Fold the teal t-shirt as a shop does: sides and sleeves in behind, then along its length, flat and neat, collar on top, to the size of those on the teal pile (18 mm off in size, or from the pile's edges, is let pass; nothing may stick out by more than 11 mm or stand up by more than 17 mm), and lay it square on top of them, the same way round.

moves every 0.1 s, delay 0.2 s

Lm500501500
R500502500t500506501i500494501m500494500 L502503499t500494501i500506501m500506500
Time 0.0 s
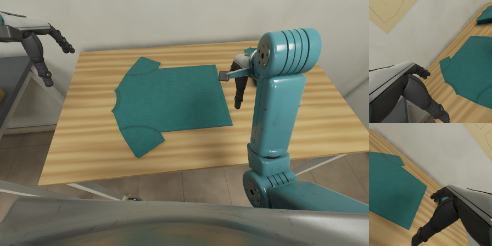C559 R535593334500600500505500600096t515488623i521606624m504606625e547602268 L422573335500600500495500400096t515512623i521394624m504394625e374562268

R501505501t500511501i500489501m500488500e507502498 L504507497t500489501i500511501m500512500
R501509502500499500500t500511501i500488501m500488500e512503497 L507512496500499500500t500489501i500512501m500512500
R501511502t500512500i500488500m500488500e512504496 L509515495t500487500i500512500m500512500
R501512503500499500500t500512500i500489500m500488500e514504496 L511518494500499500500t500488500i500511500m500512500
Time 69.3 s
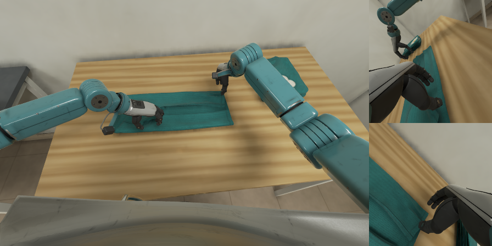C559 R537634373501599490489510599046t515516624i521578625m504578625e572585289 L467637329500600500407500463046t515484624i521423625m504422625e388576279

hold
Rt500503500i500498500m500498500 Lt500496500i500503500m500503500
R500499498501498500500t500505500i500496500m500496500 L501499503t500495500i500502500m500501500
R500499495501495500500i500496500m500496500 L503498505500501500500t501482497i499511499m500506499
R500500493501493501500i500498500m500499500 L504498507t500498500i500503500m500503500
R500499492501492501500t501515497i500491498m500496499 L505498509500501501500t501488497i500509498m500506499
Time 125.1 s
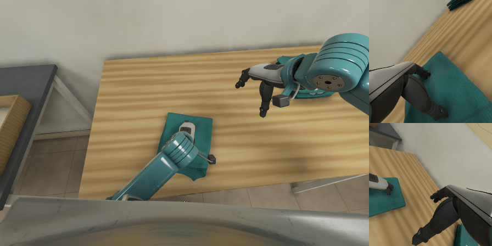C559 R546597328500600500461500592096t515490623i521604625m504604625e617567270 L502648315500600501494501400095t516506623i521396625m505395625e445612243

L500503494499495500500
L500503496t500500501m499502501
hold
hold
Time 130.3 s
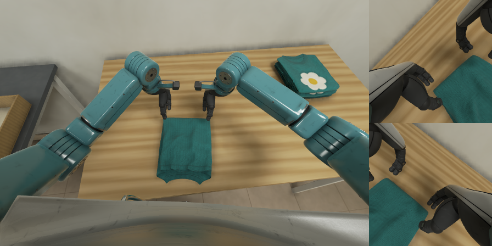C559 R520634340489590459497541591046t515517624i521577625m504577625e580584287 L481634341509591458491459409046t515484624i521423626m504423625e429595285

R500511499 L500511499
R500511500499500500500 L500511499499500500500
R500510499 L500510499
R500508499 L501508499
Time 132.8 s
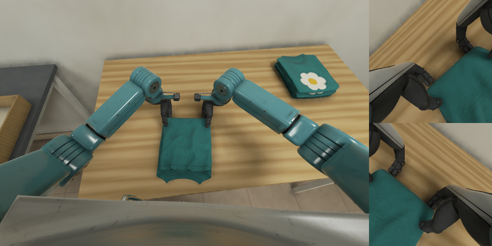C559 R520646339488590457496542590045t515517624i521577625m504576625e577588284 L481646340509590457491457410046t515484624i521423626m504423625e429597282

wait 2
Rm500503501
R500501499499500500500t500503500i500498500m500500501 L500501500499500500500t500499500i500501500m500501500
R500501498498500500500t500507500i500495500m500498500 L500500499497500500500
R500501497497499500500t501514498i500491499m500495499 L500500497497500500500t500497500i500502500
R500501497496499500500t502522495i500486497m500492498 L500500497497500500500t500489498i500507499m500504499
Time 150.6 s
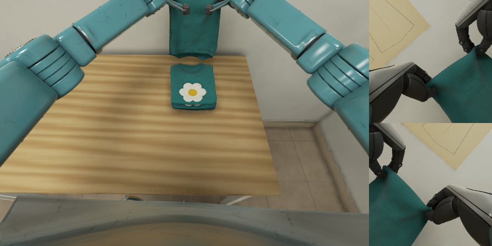C559 R528575414491582557495443582004t515541624i521559626m504560626e570556304 L489575415512582556492557418003t516458623i520439626m504441626e436556311

R501509504504499500500 L500509504503499500500
R501511503504499500500 L500511503504499500500
R501512502 L501512501
R500513501501500500500 L501514500502500500500
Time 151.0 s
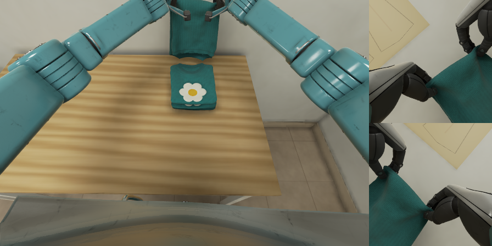C559 R528579416490579560495439579004t515541624i521559626m504560626e568557304 L490579417511579560493561421003t516458623i520439626m504441626e439557310

R499515500501500500500 L500515500
R500516499502500500500 L500515499501500500500
R500516497 L500515496501500500500e498507498
R500515494502500500500 L500514493502500500500
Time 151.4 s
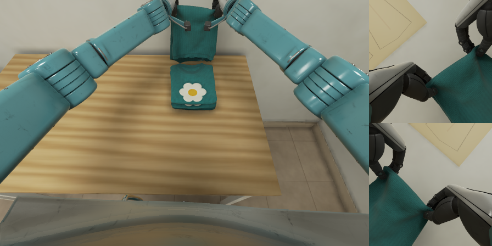C559 R528585417490578562495438578004t515541624i521559626m504560626e566561303 L490585417511578562493563422003t516458623i520439626m504441626e441561309

R499513489e511512494 L499512489
R501511486501500500500e516513493 L499511486501500500500
R501507484 L500507484
R500504483501500500500 L500504484501500500500
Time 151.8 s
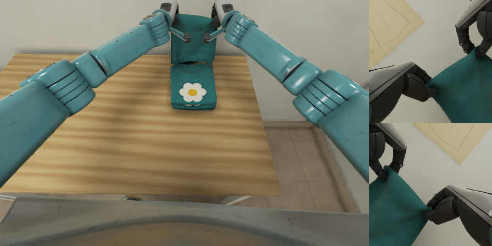C559 R527591413490577564495436576004t515541624i521559626m504560626e568566301 L490590414511576563493564424003t516458623i520439626m504441626e438565307

R500502483 L500502484
R500502484 L500502484501500500500
R500502485501500500500 L500503485
R500503486 L500503486501500500500
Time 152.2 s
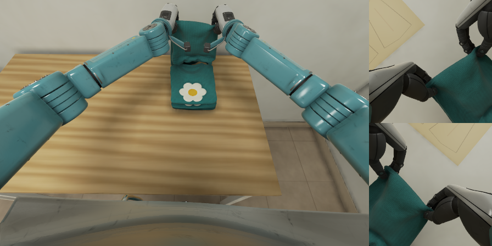C559 R528592406490576565495435576004t515541624i521559626m504560626e575572297 L490592407511576564493565424003t516458623i520439626m504441626e432571305

R500504487 L500503487
R500503489501500500500 L500503488
R499503490 L500503490501500500500e493503497
R499503491 L500503491
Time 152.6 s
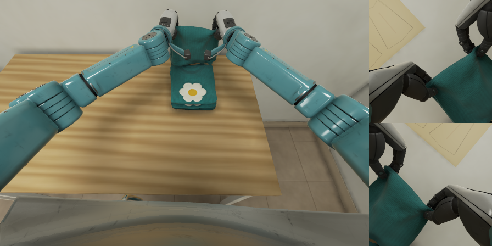C559 R528593401490575565495434575004t515541624i521560626m504560626e579576294 L490593402511575565493566425003t516458623i520439626m504441626e428574302

R500503492 L500503492
R501502494501500500500 L500502494
R500501497
hold
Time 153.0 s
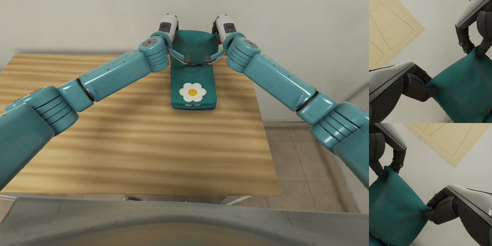C559 R527595397490575566495434575004t515541624i521560626m504560626e581578291 L490594397511574566493567426003t516458623i520439626m504441626e426576301

hold
L500500500
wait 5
R500502496 L499502497501500500500
R500504493 L499504493
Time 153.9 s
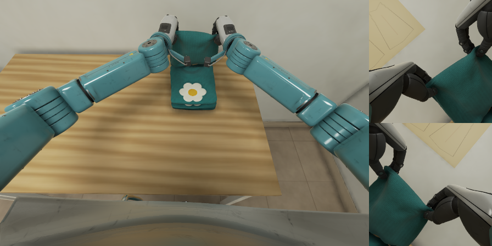C559 R527595396490574566495433574004t515541624i521560626m504560626e581579291 L490595397511574566493567426003t516458623i520439626m504441626e426576301

R500505491501500500500 L499505490
R500506489 L500506489501499500500
R501508487501500500500 L500508488502499500500
R501510486501500500500 L500510486
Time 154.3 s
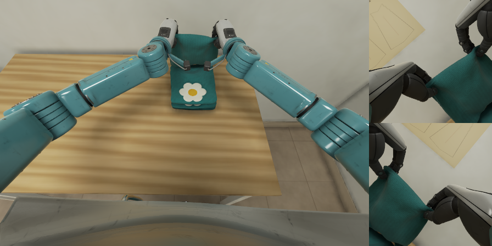C559 R527596393490574567494432574004t515541624i521560626m504560626e582581289 L489596394511574567493567426003t516458623i520439626m504441626e424578299

R500511485502500500500e506508490 L499511485502500500500
R499512485502500500500 L500513484
R500514484502500500500 L500514484502500500500
R500516483503500500500 L500515483503500500500
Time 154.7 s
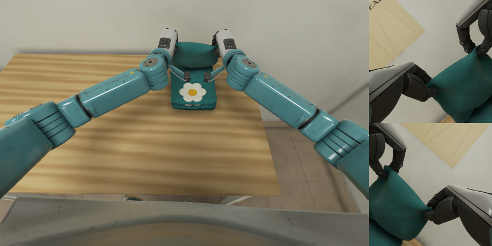C559 R527601387490572569494431572004t515541624i521560626m504560626e585585285 L489601388510572569493569428003t516458623i520439626m504441626e422582296

R500517483503499500500 L500517483503500500500e496511489
R500517483503499500500 L500518483503500500500e497511489
R500518483503500500500 L501519483503500500500e498512488
R500519483503500500500 L501519483503500500500e498512487
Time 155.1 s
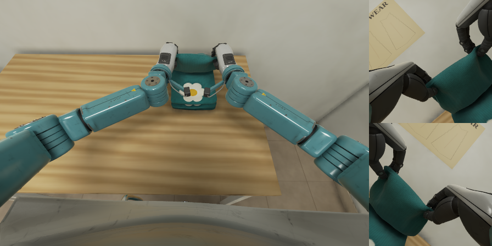C559 R527607380490570571494428569004t515541624i521560626m504560626e586590278 L489607381510569571494572431003t516458623i520439626m504441626e421587291

R500519483503500500500 L500519483503500500500e499511487
R500519483503500500500 L500519483503500500500e499510487
R500518484503500500500 L500519484503500500500e500510488
R500518485503500500500 L500518485503500500500e500509489
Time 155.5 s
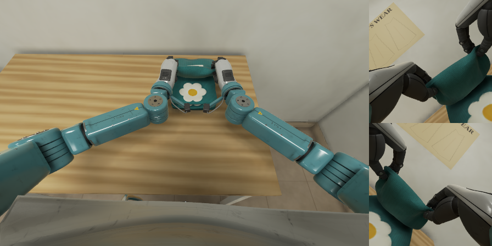C559 R527614374490567574494426567004t515541624i521560626m504560626e586596271 L490614374511566574493575434003t516458623i520439626m504441626e420592285

R500517486503500500500 L501517485503500500500
R500515486503500500500 L501515486503500500500
R501514486503500500500 L500514487503500500500
R501513488 L500513488502500500500
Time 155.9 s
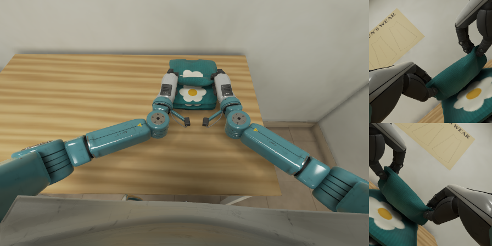C559 R527623366490563577494422563004t515541624i521560626m504560626e586600264 L490623367511563577493578438003t516458623i520439626m504441626e420596280

R500511489502500500500 L500511489502500500500
R500509490502500500500 L500510490502500500500
R500508492502500500500 L500509492
R500507494 L500507494501500500500
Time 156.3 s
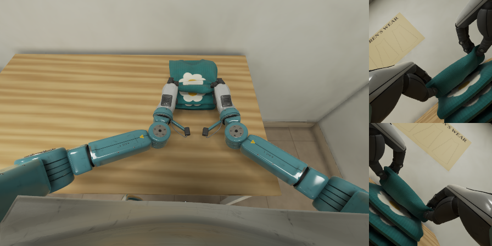C559 R528628361490560579494420560004t515541624i521560626m504560626e585602259 L490628362511560579493580441003t516458623i520439626m504440626e420599277

L500503497
R500501499 L500501499
hold
hold
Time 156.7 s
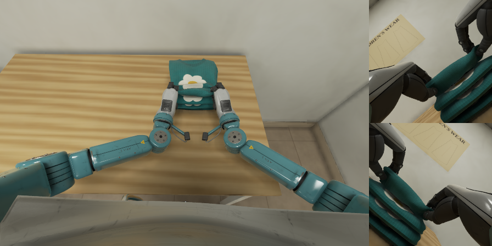C559 R528630359490559580494420559004t515541624i521560626m504560626e585603257 L490630360511559580493581441003t516458623i520439626m504440626e421600275

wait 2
R500501499 L500500499
R500501498501501500500 L500501497501500500500
R500502496 L499501496
R499502496501500500500 L499502496
R499502496 L499502495
R500502495501500500500 L500502495501499500500
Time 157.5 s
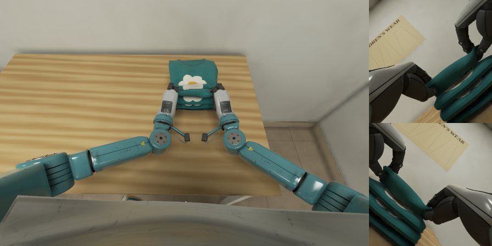C559 R528630358490559580494419559004t515541624i521560626m504560626e585604257 L490630359511558581493581442003t516458623i520439626m504440626e420601274

R500502495 L500502495
R500502496501500500500 L500501496501500500500
R499502497 L499501497
R499501497 L499501497
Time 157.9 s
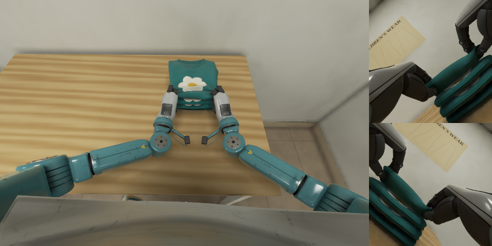C559 R527631357490558581494418558004t515541624i521560626m504560626e585604255 L489631357510558581494582443003t516458623i520439626m504440626e420601273

hold
hold
hold
R500499501t502518493 L500500501
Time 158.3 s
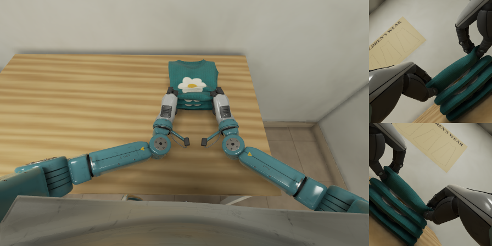C559 R527632355490557581494418557004t515541624i521560626m504560626e585604255 L489632356510557581494582443003t516458623i520439626m504440626e420601272

R500498502t501512495i500488496m501493497 L500499501t500491497i500511496m501505498
R500497502t500500499i500496498m501498498 L500498501t499502500i501505498m501501499
R500497502t500495500i500499499m500499499 L500497501t499508501i501502499m500499499
R500497501t499489500i499505499m500505499 L500497501t499513501i501496500m500495500
Rt500494501i499502500m500502500 L500498501t499508501i500498500m500498500
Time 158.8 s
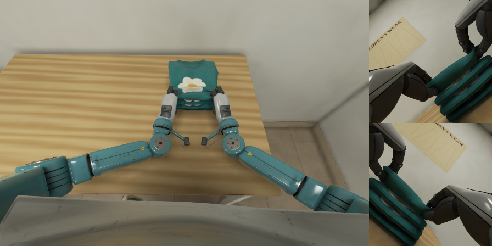C559 R527631356490557581494418557005t516540624i522559626m504560626e585604255 L489631356510557581494582443004t516459623i521439626m504440626e420601272

R500498499t500490500i500507500m500507500 L500498500t499511500i500493500m500494500
R500498498t500496500i500503500m500502500 L500498498t500503500i500498500m500498500
R500498496t500494500i500507500m500506500e503499500 L500499495t500505500i500494500m500494500
R500500494t500499500i500502500m500502500e503499499 L501499493t500501500i500498500m500498500
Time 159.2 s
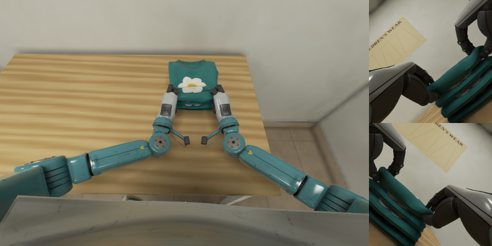C559 R527630356490557581494418557018t515530625i521563625m504563625e585604255 L489630356510557581494582443019t515471625i521437625m504437625e420601273

R500500492t500495500i500506500m500506500 L501500492t500505500i500494500m500494500
R499500490t500499500i500501500m500502500 L500501491t500501500i500498500m500498500
R499501488t500495500i500505500m500505500 L500501488t500505500i500495500m500495500e496501497
R499501487 L500501487e496501497
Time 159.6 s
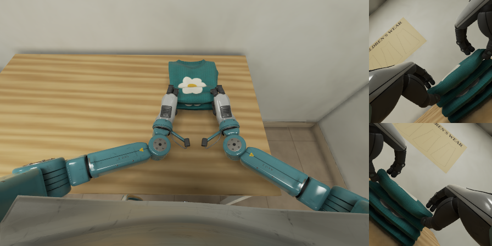C559 R527630354490557581494418557028t515525624i521568625m504568625e587604254 L489630354510557581494582443028t515475624i521432625m504432625e419602271

R500501486m500503500 L500501486
R500500485 L500500485
R500500487 L500499487
R500500490 L500499491
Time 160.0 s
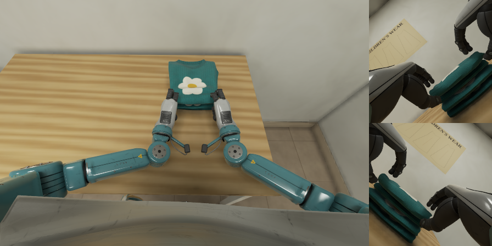C559 R527630348490557581494418557037t515521624i521573625m504573625e588604250 L489630348510557581494582443037t515479624i521427625m504427625e417602269

R500500495 L500500495
hold
hold
hold
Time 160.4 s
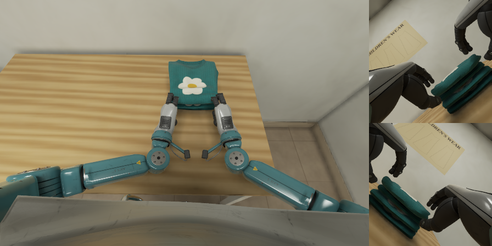C559 R527630344490557581494418557038t515521624i521573625m504573625e589605247 L489630344510557581494582443038t515480624i521427625m504427625e416603267

R505497500499500500500 L495497501499500500500
R509493500498500499500t500502500i500497500m500498500 L491493502498501500500t500498500i500502500m500502500
R513491500497499499500t501507499i500496499 L488490503497502500500t501493499i500504499
R514489501496499499500t500503500i500498500m500498500 L486489503496502501500t500497500i500502500
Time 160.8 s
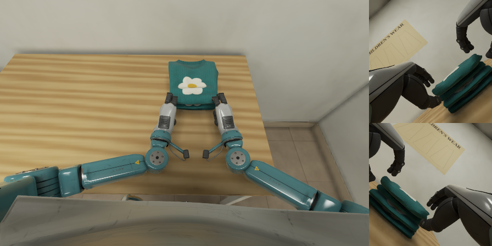C559 R527629344490558581494418557038t515521624i521573625m504573625e590604247 L489629344510558581494582443038t515480624i521427625m504427625e415603267

R516489503495499499500t500505499i500497499m500498499 L484488504495501501500t501494499i500503499m500502499
R517489505495499499500t501514496i500491498m500495498 L482488506494502501500t501485496i499510498m500506498
R516490509494497499500t500503500i500497500m500495500 L482490508493505502500t500497500i500503500m500505500e476482508
R514491512492494498500t500501501i500498501 L483491512492507503500t499500501i500502501e475477511
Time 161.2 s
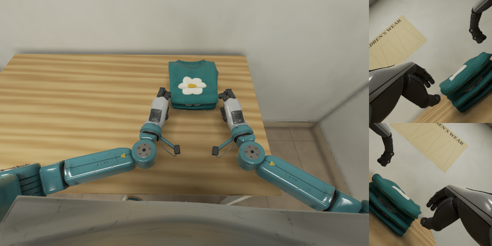C559 R535625344490563577492423563029t515526624i521569625m504571625e597601247 L482624345512563576491577437029t515474624i521431625m504430625e408599268

R514491518491492498500t499497502i500500501m500497501 L484492519491508503500t499504502i500500501m500502501e477475514
R514492523491491498500t500501501i500497500m500496500 L485492526490509503500t500497500i500502500m500501500
R513494528491490497500t500503500i500496500m500495500 L487493532490511503500t502482495i499511497m500506498
R513494531490490497500t500504500m500495500 L489494534490511503500t500497500i500503500m500504500
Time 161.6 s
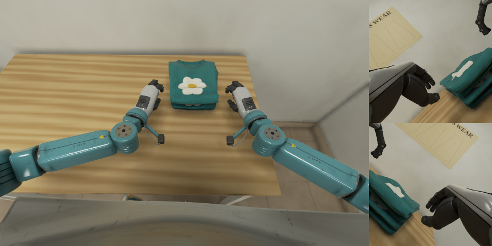C559 R540621349486571569485430569022t515529624i521566625m504566625e605593252 L476622350516572568483570431022t515471624i521434625m504434625e397590272

R511496532490490498500t500504500i500497500m500496500 L491496533491510503500t500500501i500502501
R508497530491491498500i500496500m500495500 L493498531492509503500t499504503i501499502m500502501
R506498528492491497500t500504500i500496500 L494500529493509502500i500502501m500504501
R505499526493491497500t500504500i500496500m500495500 L495500528494508502500t500497500i500505500m500504500
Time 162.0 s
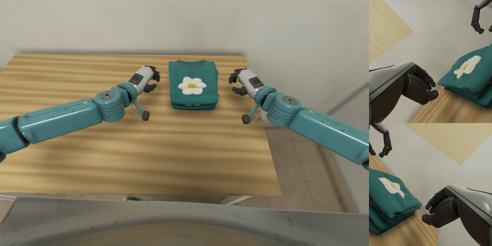C559 R545619363479581554470442576012t515534624i521561625m504560625e611581265 L471619365522582553467557425011t515465624i521439625m504438625e393579281

R504500525494492498500t500504500i500496500m500495500 L497500526495507503500t500495500i500506500m500505500
R503501523495493498500t500504500i500496500m500495500 L498500524495506503500t500495500i500506500m500505500
R503501520496494498500t500504500i500496500m500495500 L499501521496506502500t500496500i500506500m500505500
R502501518496495498500t500504500i500495500m500497500 L499501519497505502500t500495500m500505500
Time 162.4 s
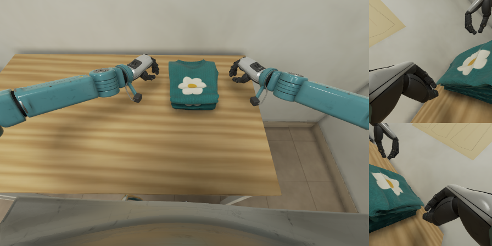C559 R547620374476587544458450576003t516538624i521557625m504554625e610568278 L469620377525587543456549425003t515462624i521444626m504443625e395569290

R500501515497496498500t500504500m500499500 L500502515497504502500t500492498i500507498m500503499
R500500512498497498500t501511496i500493497m500496498 L500501512498503501500t502479492i499515494m500507497
R501500506t502525489i499484493m501492496 L500500507t503475489i498518492m500508496
Rt503529485i498481490m501490494 L500500502t502484493i498512495m500504498
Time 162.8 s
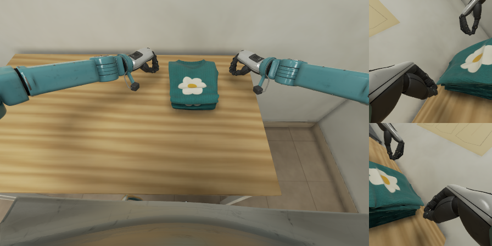C559 R547620381476589538451455575000t515541625i521553626m504551625e604557288 L469620384525590537449545426000t515458625i521448626m504449625e400561298

Rt502519491i497487494m500494497 Lt501495498i498505498m500501500
Rt501509496i496494497m499497499 Lt501500500i499501500m501499501
Rt500500499i499498499m499501500
Rt501497500i501499500m500502501 Lt500499499
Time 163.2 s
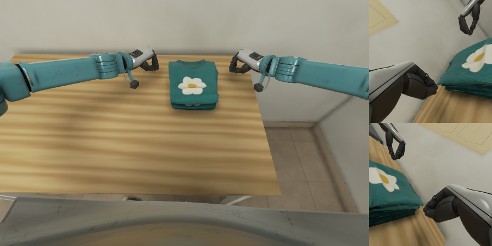C559 R548620382476590537450456575000t515547622i523551625m505548624e603555291 L469620385526590536449544426000t514455624i522449626m504450624e402559300

hold
Rt500499500i500499500 Li500502499
Lt500497499i500502499
Li500502499
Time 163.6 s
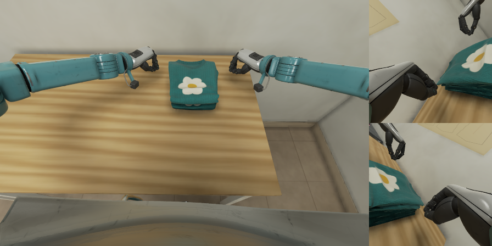C559 R548620382476590537450456575000t515544623i522553626m504550625e603555291 L469620385525590536449544426000t514458624i522449626m504450625e402559300

R498500498t500499500i500500499m500501500 L501499498499499500500t501498499i500499500m500499500
R497499495499502500500t500497500i500502500m500503500 L503498494499498500500t501499499i501496501
R495498491499505500500t500490501i501508501m499509501 L504497491500496501500t500506500i501490501m500494500
R494497489500506500500t500494501i500504501m500505501 L505497488500495501500t500505500i501494500m500496500e495504495
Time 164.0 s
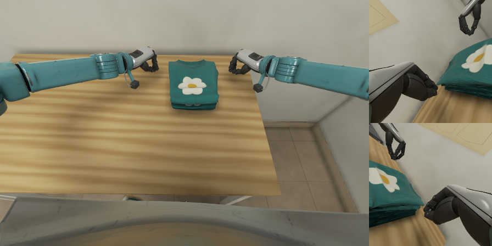C559 R547620381476590537451456575000t514543623i522553625m504550625e603556290 L469620385525590536450544426000t514459624i522451625m504449625e402559299

R493497488500506500500t500491501i499507500m500509500 L507496486500494500500t500506500i500492500m500494500e495504495
R493497487500507500500t500498501i499501500m501503500e507508491 L508497485500493500500t501503500m500497500
R491498485499508500500t500493501i499507500m500507500 L509498483499492500500t501506500i499493500m500493500
R489497483499509500500t501499500i500502500m500502500 L509497482499492500500t501502501i499497500m500497501
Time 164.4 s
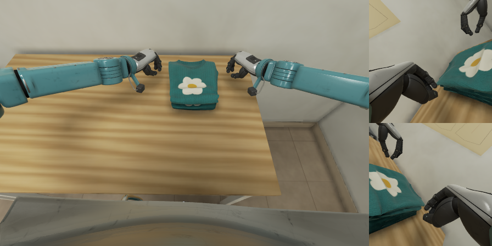C559 R545619377480590538458457580009t514535624i522559626m504558625e606559287 L471619379521590538455543422006t514464624i522443626m504444625e399561298

R489498482500509500500t501494500i499506499m500506500 L510497481500491500500t500506501i499494500m500493501
R488499482500509500500t501500500i500500499m501500500 L512499480500490501500t501501500i499498500m500498500
R486501481499509501500t500495500i500505500m500505500 L514500479499490500500t501506500i500494500m500493500
R484502479499508502500t500499500i500501500m500501500 L514501477499491499500t501501500i500498500m500498500
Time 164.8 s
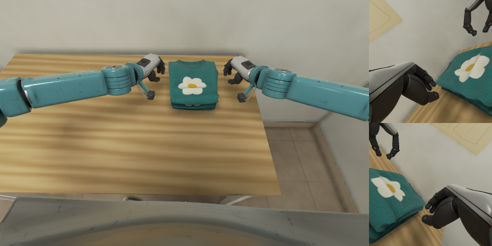C559 R541618369485590540469457585018t515530624i521564625m504563625e608563283 L475618371516590540466543416017t514469625i521437626m504438626e399564295

R484504477499507502500t500493500i500507500m500507500 L514503476499491498500t500505500i500495500m500495500
R484505477499507502500t500499500i500501500m500501500 L516505475499491498500t500501500i500499500m500499500e512514500
R485507479499507502500t500494500i500505500m500506500 L516506477499491498500t500506500i500495500m500495500e514513501
R486507483499507502500t500499500i500501500m500501500 L515507480499491498500t500502500i500498500m500498500
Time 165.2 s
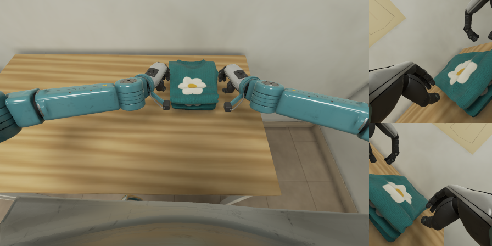C559 R535618361487591540479458588024t515528624i521566625m504566625e607569281 L481618363513591540477542412023t515472624i521434626m504434626e402570294

R488508489499506502500t500493500i500506500m500506500 L512508485499492498500t500506500i500495500m500495500
R491509494499505502500t500499500i500502500m500502500 L509509490499493498500t500501500i500499500m500498500
R494511498t500494500i500506500m500506500 L506511495499495499500t500506500i500495500m500495500
R495513500t500491500i500508500m500508500e493504502 L505513499t500510500i500491500m500491500
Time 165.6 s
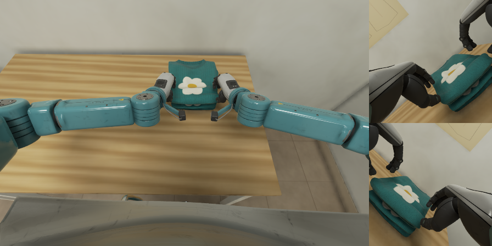C559 R529621354488591540489459590032t515523624i521571625m504571626e603575280 L487621354510591540490541409031t515476624i521430626m504430626e408576294

R497514501m500508500 L503515500m500491500
R498514501 L502515501
R499514500 L501514501
R499511501 L501512502
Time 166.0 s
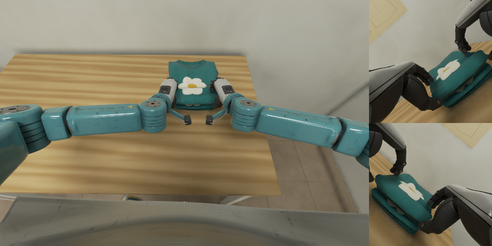C559 R527628354489591540492459591051t515514624i521580625m504580626e600578281 L489627353509591540495540409050t515486624i521421626m504420626e412580293

R500507501 L501508501
hold
R500501500
hold
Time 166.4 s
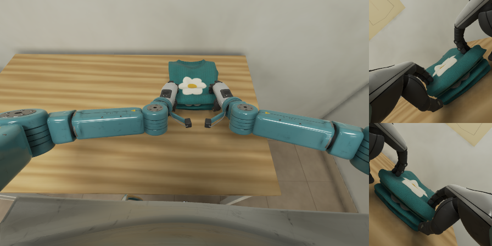C559 R527632354489591540492459591053t515513624i521580625m504581626e598580280 L489632353509591540495540409053t515487624i521420626m504419626e414582292

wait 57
R500500501500501499500t500502500i500499500m500499500 L500500502t500498500i500501500m500501500
R500500503t501508500i500495500m500497500 L501501504501500499500t501492499i500505499m500503499
R500501504t500503500i500498500 L501501504t500497500i500503500m500503500
R500501503t501506500i500496500 L500501502t500494500i500504500m500503500
